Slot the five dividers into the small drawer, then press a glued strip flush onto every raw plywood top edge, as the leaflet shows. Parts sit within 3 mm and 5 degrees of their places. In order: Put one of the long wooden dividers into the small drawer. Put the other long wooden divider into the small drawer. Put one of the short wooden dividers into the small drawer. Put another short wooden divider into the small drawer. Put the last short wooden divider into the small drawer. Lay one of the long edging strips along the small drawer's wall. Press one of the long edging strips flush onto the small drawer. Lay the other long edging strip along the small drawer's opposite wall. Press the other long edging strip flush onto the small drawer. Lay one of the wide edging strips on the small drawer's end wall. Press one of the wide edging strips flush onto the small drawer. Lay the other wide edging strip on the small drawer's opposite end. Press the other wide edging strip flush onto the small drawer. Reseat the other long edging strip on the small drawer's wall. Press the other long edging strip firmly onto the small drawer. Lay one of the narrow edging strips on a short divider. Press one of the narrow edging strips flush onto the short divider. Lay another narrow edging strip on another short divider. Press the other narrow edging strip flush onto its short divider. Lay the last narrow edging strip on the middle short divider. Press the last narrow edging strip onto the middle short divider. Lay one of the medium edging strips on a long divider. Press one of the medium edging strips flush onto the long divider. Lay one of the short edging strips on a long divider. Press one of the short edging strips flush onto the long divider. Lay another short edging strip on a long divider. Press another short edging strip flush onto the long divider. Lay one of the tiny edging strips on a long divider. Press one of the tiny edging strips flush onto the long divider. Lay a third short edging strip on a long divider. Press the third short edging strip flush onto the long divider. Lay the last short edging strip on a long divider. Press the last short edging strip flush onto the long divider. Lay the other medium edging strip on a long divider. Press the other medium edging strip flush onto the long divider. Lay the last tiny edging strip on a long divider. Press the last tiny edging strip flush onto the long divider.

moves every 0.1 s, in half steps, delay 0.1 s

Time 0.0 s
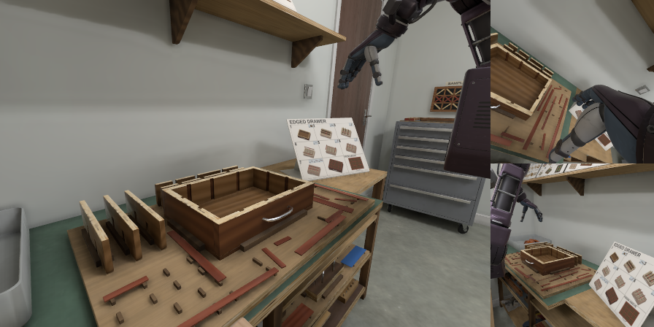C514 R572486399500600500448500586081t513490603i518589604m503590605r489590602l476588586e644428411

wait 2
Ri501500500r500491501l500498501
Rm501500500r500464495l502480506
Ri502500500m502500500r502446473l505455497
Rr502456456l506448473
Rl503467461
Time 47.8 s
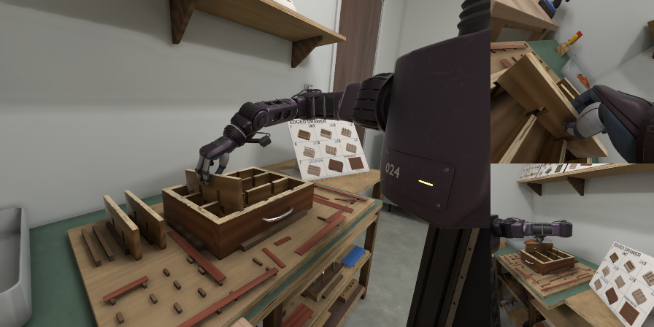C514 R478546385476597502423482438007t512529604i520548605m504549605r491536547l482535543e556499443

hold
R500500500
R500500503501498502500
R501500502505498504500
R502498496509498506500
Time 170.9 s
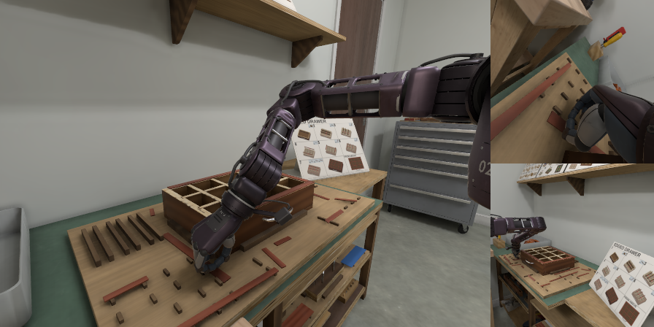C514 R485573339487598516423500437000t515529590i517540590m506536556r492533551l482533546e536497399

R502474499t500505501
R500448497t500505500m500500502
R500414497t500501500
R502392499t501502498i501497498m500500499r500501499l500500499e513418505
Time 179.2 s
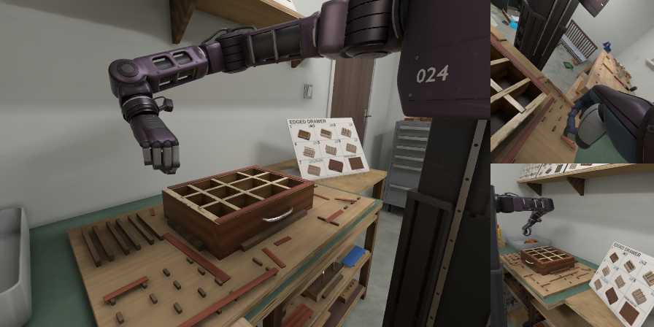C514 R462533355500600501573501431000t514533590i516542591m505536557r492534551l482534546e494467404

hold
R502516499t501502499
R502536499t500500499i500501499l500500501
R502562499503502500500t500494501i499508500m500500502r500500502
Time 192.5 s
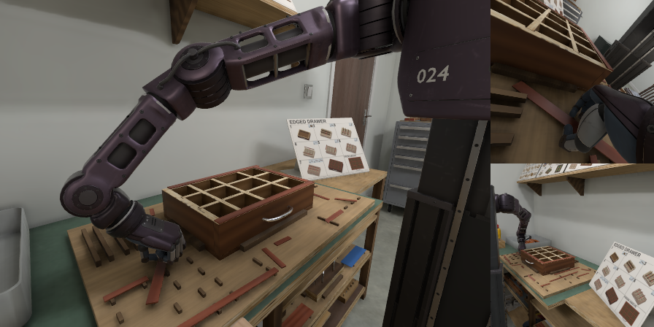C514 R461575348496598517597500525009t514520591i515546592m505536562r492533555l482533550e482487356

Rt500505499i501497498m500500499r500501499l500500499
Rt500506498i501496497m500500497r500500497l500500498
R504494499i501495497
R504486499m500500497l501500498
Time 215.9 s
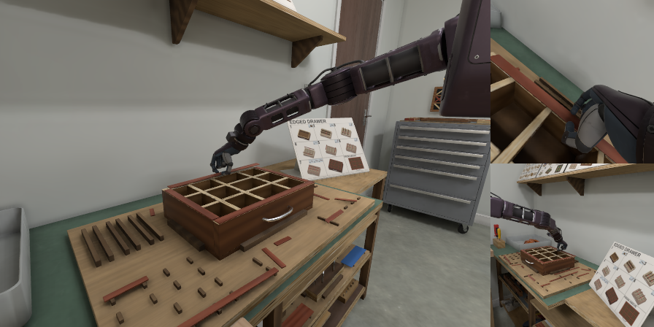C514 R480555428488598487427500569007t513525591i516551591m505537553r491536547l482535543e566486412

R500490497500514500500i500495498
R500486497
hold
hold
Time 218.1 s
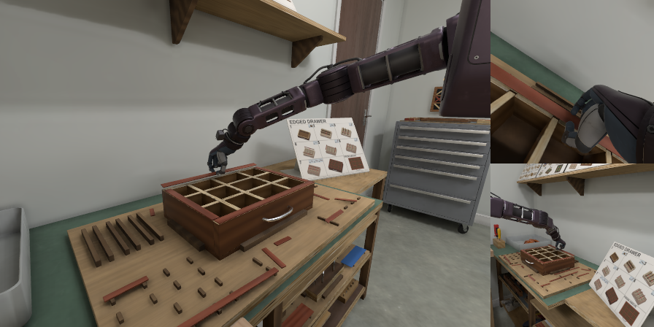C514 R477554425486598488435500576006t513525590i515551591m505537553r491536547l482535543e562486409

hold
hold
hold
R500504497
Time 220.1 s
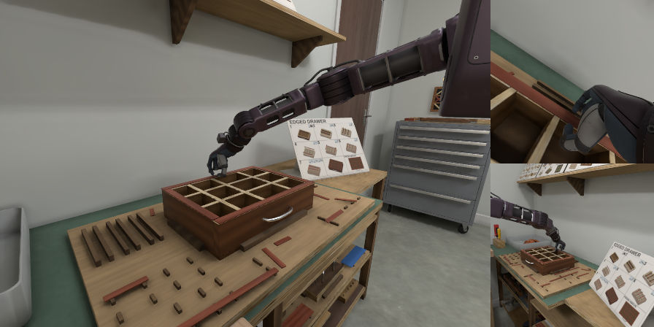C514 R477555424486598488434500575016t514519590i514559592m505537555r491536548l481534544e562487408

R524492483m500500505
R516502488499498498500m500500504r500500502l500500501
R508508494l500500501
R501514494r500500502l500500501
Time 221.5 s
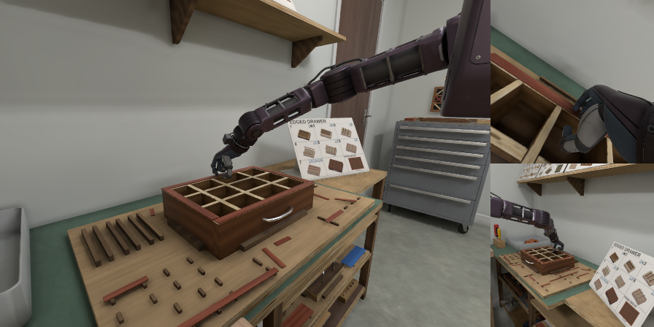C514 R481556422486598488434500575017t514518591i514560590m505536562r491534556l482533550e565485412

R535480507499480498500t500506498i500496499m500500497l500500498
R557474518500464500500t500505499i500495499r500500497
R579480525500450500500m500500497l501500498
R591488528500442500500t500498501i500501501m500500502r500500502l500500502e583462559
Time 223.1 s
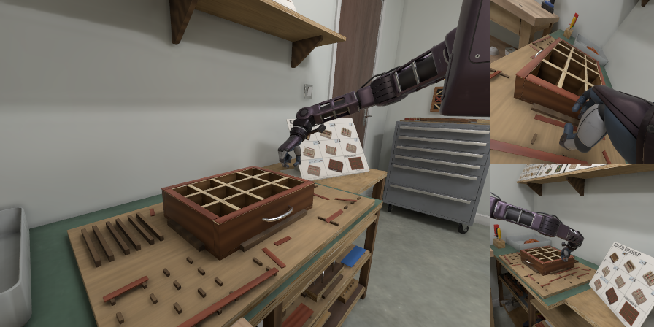C514 R547555443509599486417499444013t514522590i514558592m505536562r491533556l482533550e612488431

R548580512500466497500
R524574503500482497500
R509554499
R502528499
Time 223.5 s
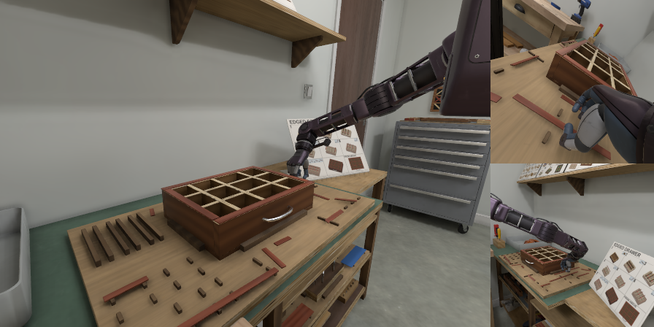C514 R553568444512598487427499431013t514522590i514558592m505536562r491533556l482533550e607495428

hold
hold
R500500497
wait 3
R498508497
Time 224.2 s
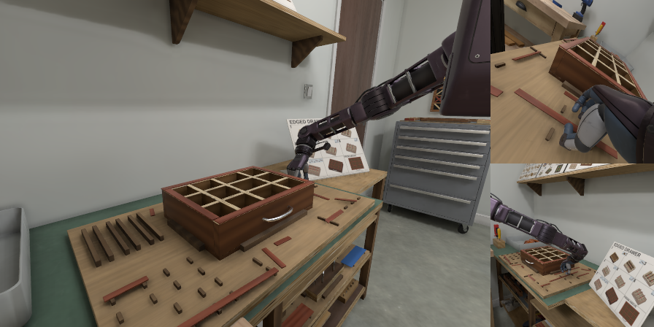C514 R553570445512598487427500431013t514522590i514558592m505536562r491533556l482533550e604497427

R498518497
R499522496
R499520496
R500514497
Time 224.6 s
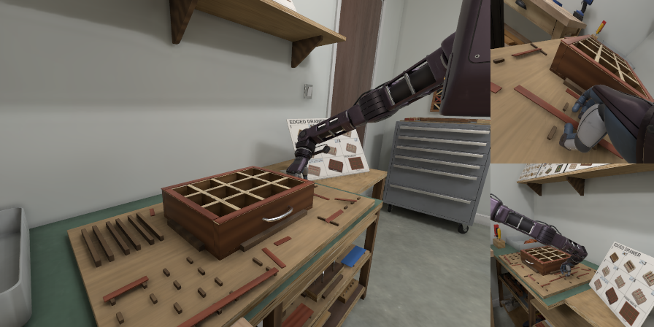C514 R553574444512598487427500431013t514522590i514558592m505536562r491533556l482533550e602499425

R499508498
R499502498
hold
hold
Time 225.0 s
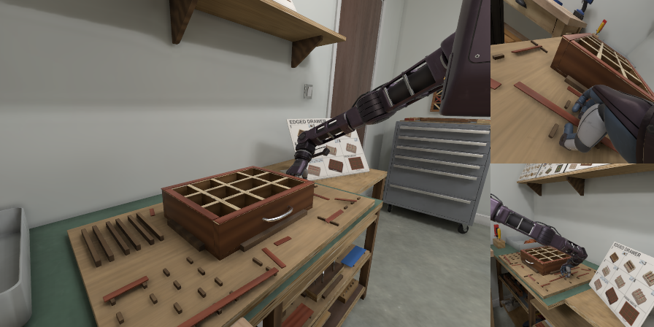C514 R553575444512598487427500431013t514522590i514558592m505536562r491533556l482533550e600501424

Rt500504501i500495500
hold
Rt500504500i500495500
Ri501495500
Ri501495500
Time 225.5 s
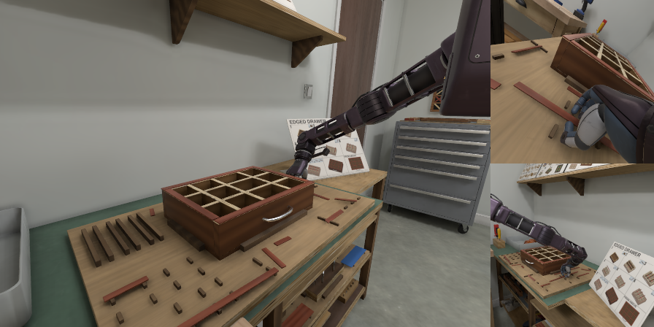C514 R553575444512598487427500431007t514525591i515553592m506536562r491533556l482533550e600501424

R500500497t501502500i501495500
Rt500502500i500495500
Rt500503500i500495500
R500498497t500500499i500498499
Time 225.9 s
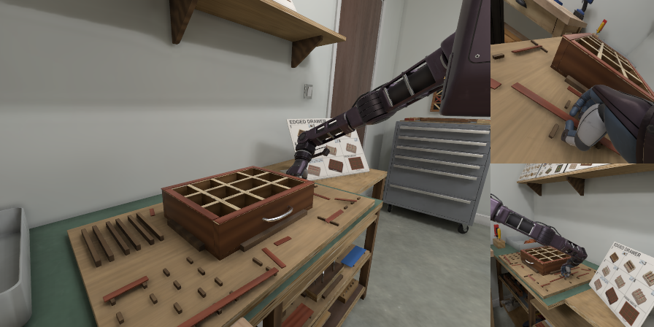C514 R553576444512598487427500431002t515527591i516548592m506536562r491533556l482533550e600501424

Rt501503498i501496497m500500499r500501498l501500499
R500498497m500500497r500500497l501500498
R500490497t501506497i501494497
R500478497m500500497r500500498l500500498e518480514
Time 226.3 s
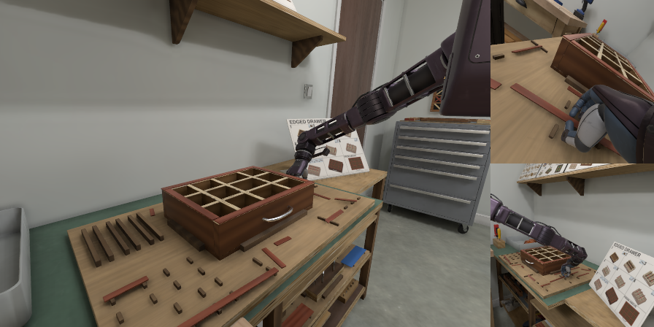C514 R553575444512598487427500431003t515526591i516547592m506536560r491534554l482533548e600500425

R502466499m500500497r500500498l500500498
R499460498r500500498
R500462497
R500466497m500500497r500500498l501501498
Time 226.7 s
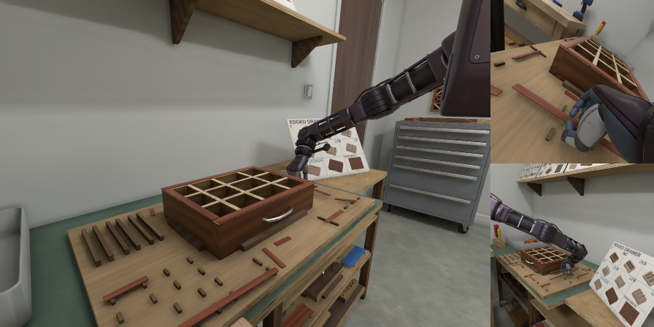C514 R553570444512598488427500431003t515526590i515546592m506536557r492534552l482533547e604496427

R500478497
hold
Rm500501498r500501498l500500498
hold
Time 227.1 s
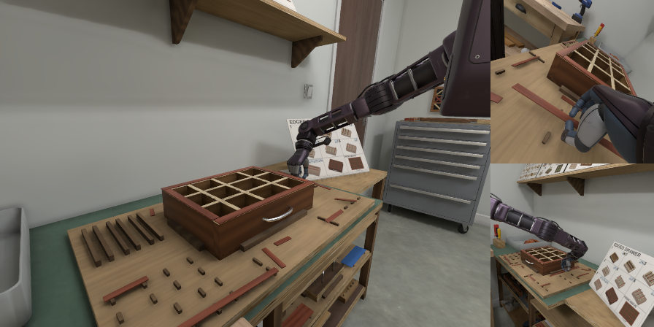C514 R553565444512598488427500431003t515526590i515546592m506536555r492534550l483534545e607494429

hold
R497480495
R491458491r500501499l500501500
R472436478
R451428462499500498500
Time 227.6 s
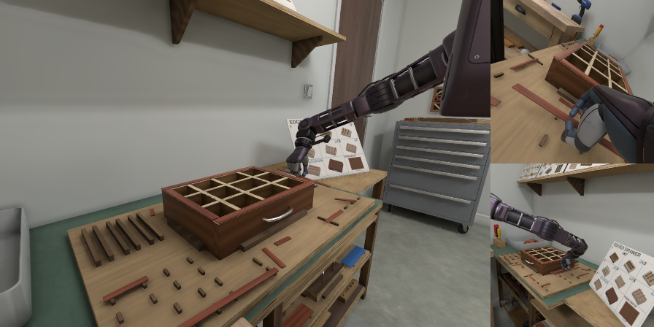C514 R552560444512598488427500431003t515526590i515546592m506537553r492535548l482534543e609490430

R422440442496500498500e465470506
R403460429495500496500
R392480420495500496500
R392494420495500496500
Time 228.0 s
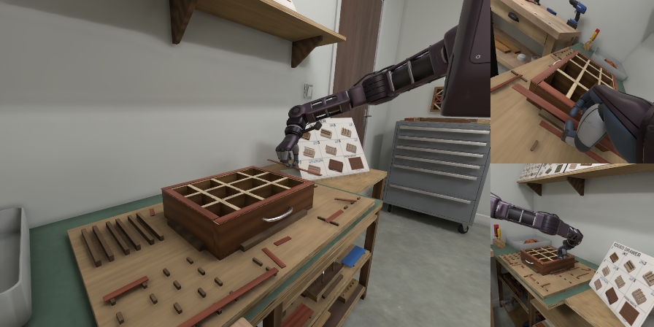C514 R536550432514598485428500431003t515526590i515546592m506537553r492535548l482535543e599486430

R402502428
R413508437498498497500e418508460
R440514454e435508468
R465520471e458510476
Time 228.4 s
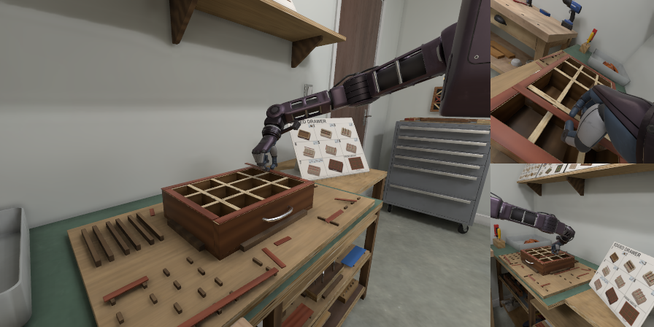C514 R518550420516597483428500431003t515526590i515546592m506537553r492535548l482535543e585488425

R486516488
hold
hold
hold
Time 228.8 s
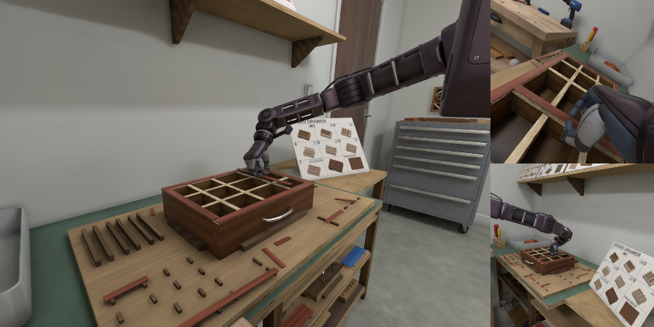C514 R514553417517597483428500430003t515526590i515546592m506537553r492535548l482535543e580490421

hold
R502502499
R503506500498502501500
R501508502
R500508500
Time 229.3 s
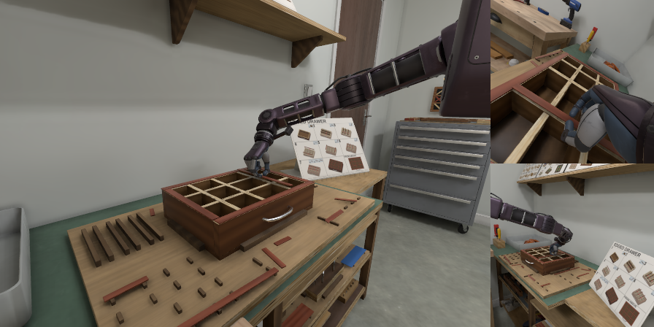C514 R514555417516597482427499431003t515526590i515546592m506537553r492535548l482535543e580491421

R499506496
R499506496
R500506497
R500508497t499506498r500501499
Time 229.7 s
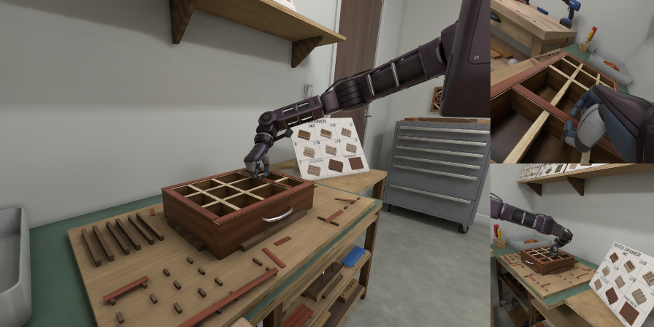C514 R514556417516597482428499431003t515526590i515546592m506537553r492535548l482535543e579491421

R500506497
R500506497
hold
Rt500505498i501496498
R500502497t500502499i500499499
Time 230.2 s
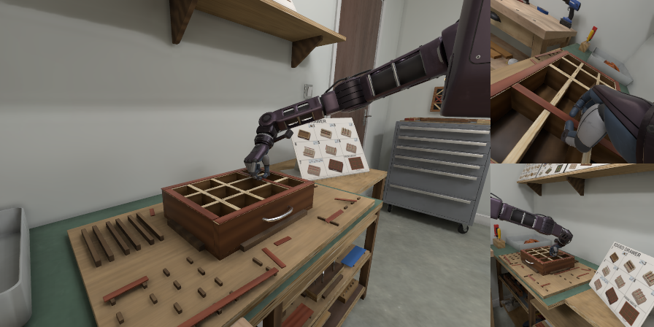C514 R514556417516597482428499431003t515526590i516546592m506537553r492536547l482535543e579492420

R500500497t500499500i500501500
Rt500496500i500503500
R500496497t499494501i499505500
R504490502t500494500i499510500m500499504r500499504l500499501
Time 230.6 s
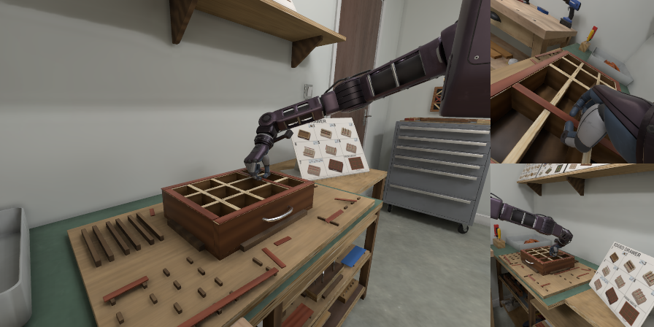C514 R514556417516597482428499431008t515523590i515549592m506537553r492536547l482535543e579492420

R510484510t500498500m500500505r500499503l500498504
R514486517t500501500m500500506r500498506l500499504
R516492518m500500505r500500503
R511502512m500500504r500500503l500500501
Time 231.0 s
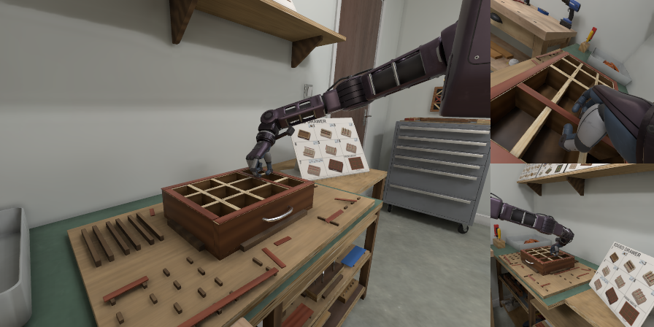C514 R516554420516597482428499431013t514521591i515557592m506537559r492534552l482533547e582491422

R505508504r500500502l500500501
R500514497l500500501
R500514497r500500502l500500501
R500510497r500499502l501499502
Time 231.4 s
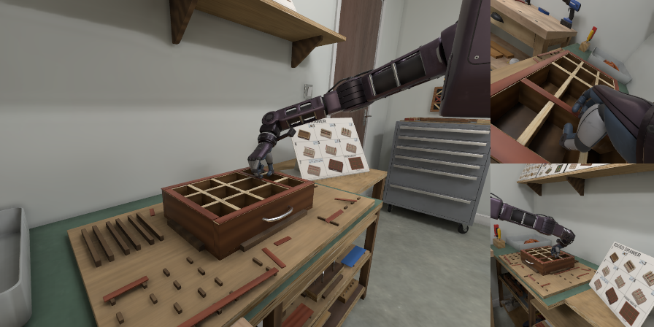C514 R517556421516597482428499431013t514522591i515557590m506537562r492534554l482533548e581492421

R500510497
R502510499502500499500i499501502
R502508499
Ri499502503
hold
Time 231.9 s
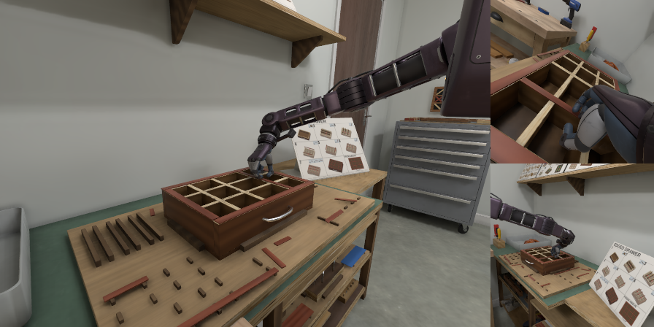C514 R517556421515597482428499431012t514522591i515556590m506537562r492533556l482532550e581492421

Ri499502504
R502500499i499503504
R502484499
R502472499i499503503
R499464498
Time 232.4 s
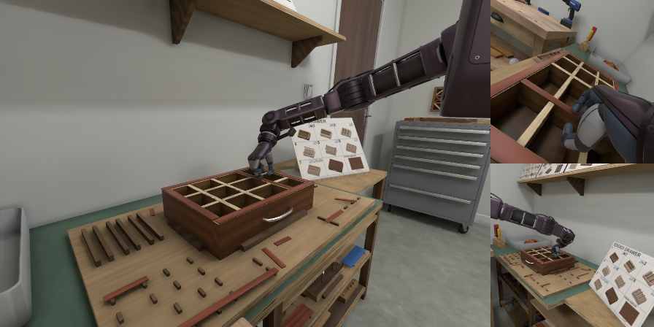C514 R517554421516597482428499431014t514522591i514559594m506537562r492533556l482532550e582491423

R499470496i500499499
Ri501498498
hold
Ri500499499
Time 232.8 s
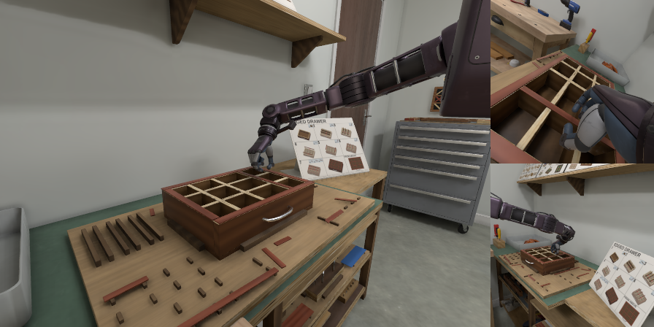C514 R517550421516597482427500431013t514522591i514557592m506537562r492533556l482532550e583489424

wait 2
B501500506
B503499518
B505498531
B506498544
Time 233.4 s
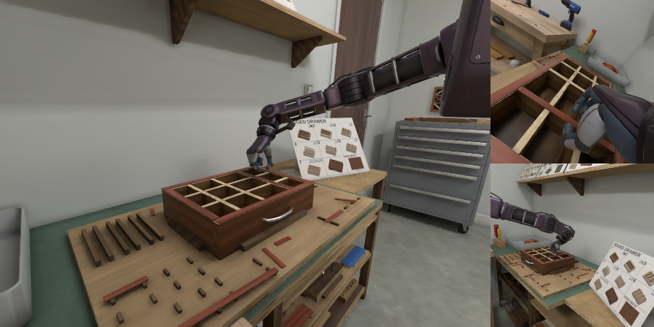C514 R514550419517597483430499429013t514522591i514557592m506537562r492533556l482532550e578489424

B508498554
B509497563
B510497570
B511497576
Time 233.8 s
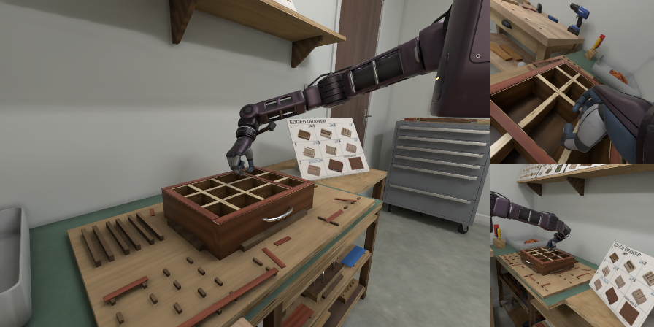C514 R499550409519597485440499420013t514522591i514557592m506537562r492533556l482532550e564489423

B512497580
B512497581
B512497580
B511497574
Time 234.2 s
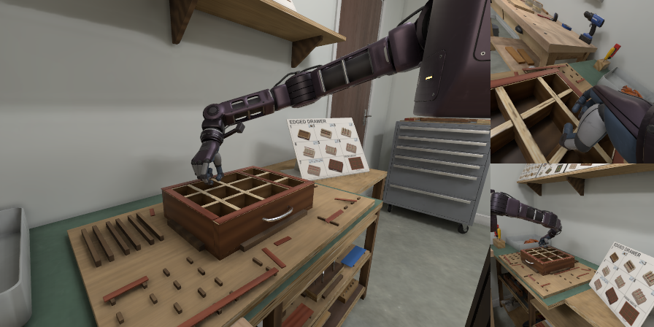C514 R478550389522597490460499408013t514522591i514557592m506537562r492533556l482532550e538489417

B510497568
B509497562
R502498499 B507497552
B506498541
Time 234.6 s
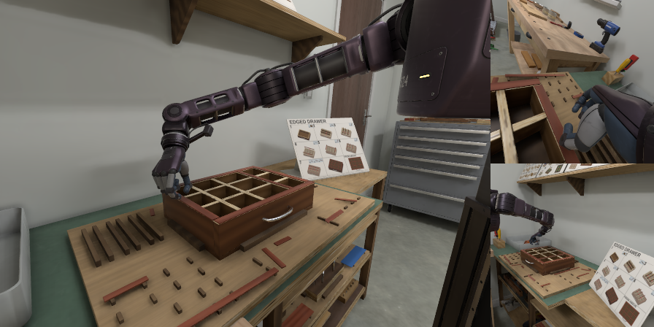C514 R464550367523597495479500402013t514522591i514557592m506537562r492533556l482532550e517489407

B504499529
B502500516
hold
hold
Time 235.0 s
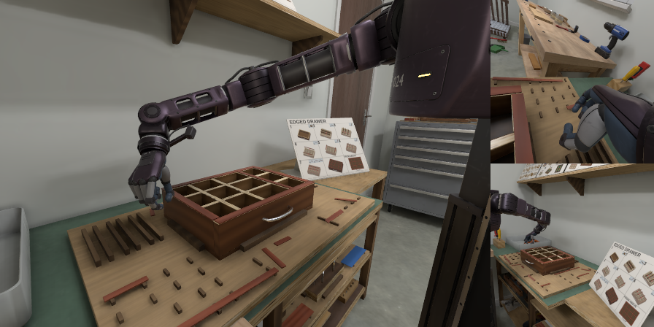C514 R459550356524597497488500401013t514522591i514557592m506537562r492533556l482532550e509489401

hold
hold
hold
hold
